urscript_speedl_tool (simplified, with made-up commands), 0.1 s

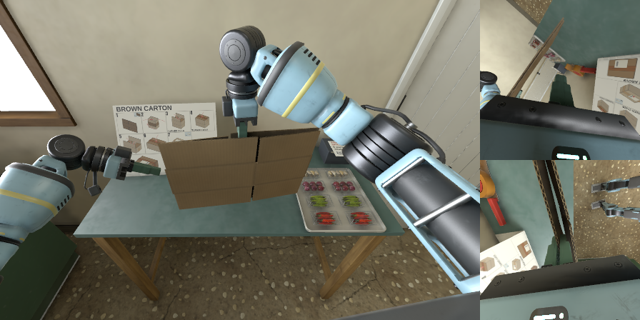R 5 289 421, -1 100 0, 15 0 -99, 3. L -250 405 429, 85 49 20, -39 32 86, 0. Base. Head -9 40. Camera 618, 0 64 76, 100 0 0

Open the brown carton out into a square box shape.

right: speedl(in_tool([0.000, 0.000, 0.000, 0.00, 0.00, 0.00]), a=5)
right: rq_move(255)
left: speedl(in_tool([-0.014, -0.016, -0.023, 0.29, -0.06, 0.83]), a=5)
left: rq_move(255)
set_base([0.000, 0.000, 0.00])
set_head([0.00, 0.00])
